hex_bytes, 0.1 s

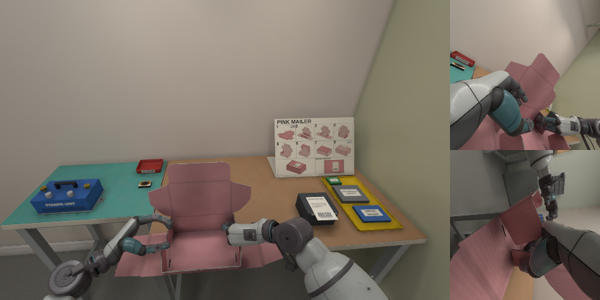R 35 642 475, -19 64 74, -98 -8 -19, 0, tips 21 45 153, 30 65 154, 6 66 155. L -189 567 400, 97 21 12, 6 26 -96, 44, tips 21 -25 153, 30 -90 155, 6 -90 155. Base. Head 9 32. Camera 685, 0 53 85, 100 0 0

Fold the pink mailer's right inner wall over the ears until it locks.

80C7FD819800800800FFD80080080080080080080080080081284B74F82F7F381479F8068338018007D78028017D8801800800800800800
